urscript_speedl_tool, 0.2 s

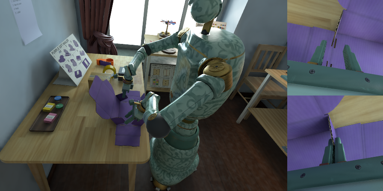R -65 715 897, -16 99 -1, -2 0 100, 2. L -24 712 670, -62 78 0, -2 -1 100, 39. Base. Camera 1516, 7 61 79, 99 -11 0

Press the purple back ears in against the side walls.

speedl(in_tool([-0.045, 0.001, 0.014, -0.01, 0.70, 0.00]), a=5) # right
rq_move(254) # right
speedl(in_tool([-0.135, 0.001, -0.006, -0.03, 0.21, -0.02]), a=5) # left
rq_move(164) # left
set_base([0.000, 0.000, 0.00])
